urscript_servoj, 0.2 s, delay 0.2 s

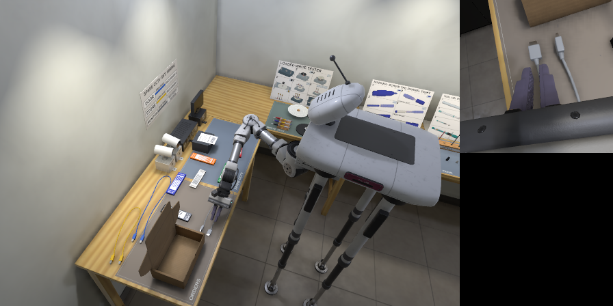R joints 33 93 -102 135 -107 35 15, 507 343 52, -5 70 -71, 100 7 0, 10. Torso joints 588. Base. Camera 148 1035 1276, 29 -65 -70, -89 -45 6
servoj([0.5707, 1.6262, -1.7824, 2.3577, -1.8695, 0.6135, 0.2583])
rq_move(232)
set_torso([0.588])
set_base([0.000, 0.000, 0.0000])

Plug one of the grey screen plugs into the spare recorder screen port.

servoj([0.5407, 1.6221, -1.7818, 2.3383, -1.8632, 0.6227, 0.2679])
rq_move(192)
